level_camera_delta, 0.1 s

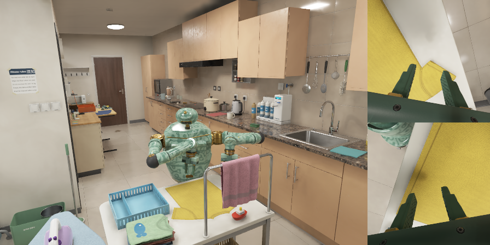R 19 724 1552, -8 99 -7, 90 4 -43, 45. L 285 698 1494, -6 99 -16, 98 3 -20, 45. Base. Camera 824, -1 22 97, 100 3 0

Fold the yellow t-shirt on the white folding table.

R527516515497516501500 L509520480494509502500 B500500500
